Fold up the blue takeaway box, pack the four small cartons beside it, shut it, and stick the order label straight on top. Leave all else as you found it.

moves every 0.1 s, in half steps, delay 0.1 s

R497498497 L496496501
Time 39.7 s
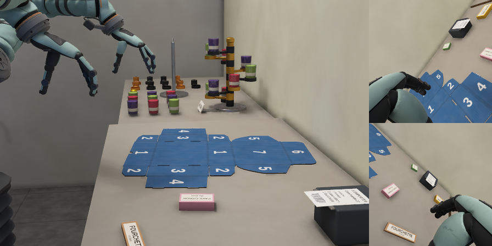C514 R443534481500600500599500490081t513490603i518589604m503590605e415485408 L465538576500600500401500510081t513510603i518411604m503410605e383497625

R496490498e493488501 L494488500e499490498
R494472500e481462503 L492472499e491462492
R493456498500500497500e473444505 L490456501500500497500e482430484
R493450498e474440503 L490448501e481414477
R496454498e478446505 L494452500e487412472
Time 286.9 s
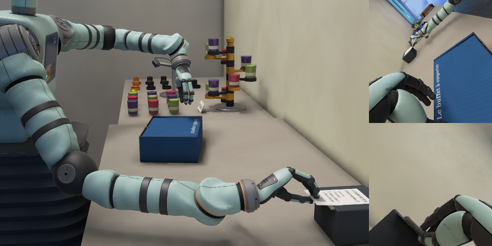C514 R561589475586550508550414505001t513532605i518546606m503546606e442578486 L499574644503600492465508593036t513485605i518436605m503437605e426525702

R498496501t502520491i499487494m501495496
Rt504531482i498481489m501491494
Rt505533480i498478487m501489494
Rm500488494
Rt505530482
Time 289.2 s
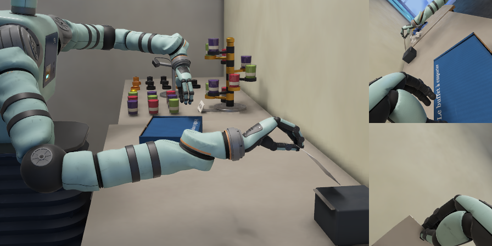C514 R553564485586550507550413505000t513537603i518543605m505544605e432568464 L499574644503600492465508593036t513485605i518436605m503437605e426525702

R442494590
R442492590
R441492589
R441492589e491526523
R441494589e495528528
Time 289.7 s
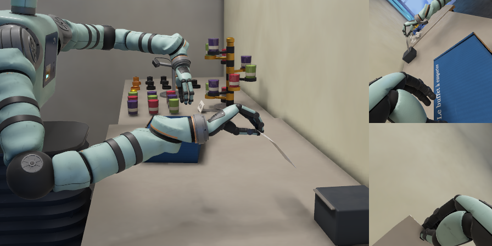C514 R538563507586550507550413505000t513537603i518543605m505544605e426572465 L499574644503600492465508593036t513485605i518436605m503437605e427525702

R442494590e495534538
R442494590t506529482i498478487m500488493e496536548
R443492587e495536554
R441492586e495536556
R450494574i498478487m502490494
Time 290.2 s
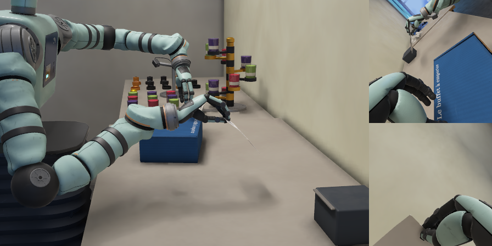C514 R521562534586550507550413505000t512537603i517543605m502544605e424581476 L499574644503600492465508593036t513485605i518436605m503437605e427525702

R466496552
R479496531
hold
R497498500
hold
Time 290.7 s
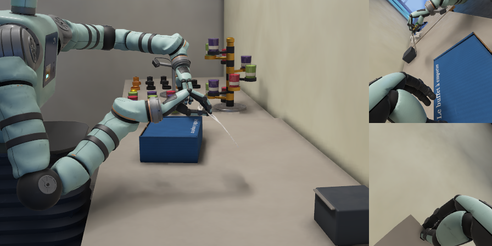C514 R513561547586550507549413505000t512537603i518543605m502544605e422586486 L499574645503600492465508593036t513485605i518436605m503437605e427525702

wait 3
R499498498
hold
hold
Rt506528483m502489493
B498506497
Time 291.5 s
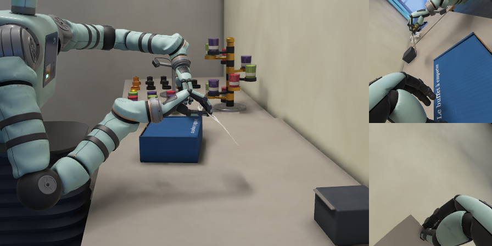C514 R513562547586550508549413505000t512537603i518543605m502544605e422586486 L499574645503600492465508593036t513485605i518436605m503437605e427525702

B495517493
R495496504m498487492 B492529489
B490539485
B487548481
B485555478
